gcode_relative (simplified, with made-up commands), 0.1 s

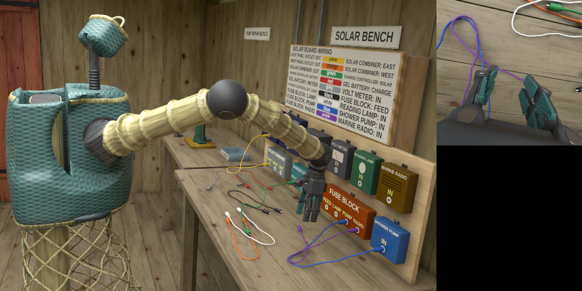R 758 -487 109, -10 2 -100, 19 98 0, 54. Base. Camera -95 -1675 726, 36 90 -26, 93 -36 5

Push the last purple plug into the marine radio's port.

G91 G1 X1.4 Y6.8 Z-2.9 A0.0 B0.0 C-10.1 S53.7
